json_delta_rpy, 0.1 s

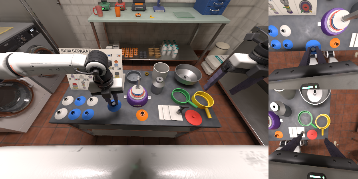R 386 -400 249, 0 0 -100, -21 -98 0, 104. L 368 112 152, 0 0 -100, 10 -99 0, 24. Base. Camera 142 0 588, 58 0 -81, 0 -100 0

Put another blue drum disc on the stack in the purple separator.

{"left": {"position": {"x": 8.9, "y": -10.5, "z": 19.5}, "rotation": {"roll": -0.2, "pitch": -0.3, "yaw": -0.7}, "grip": 0.14}}
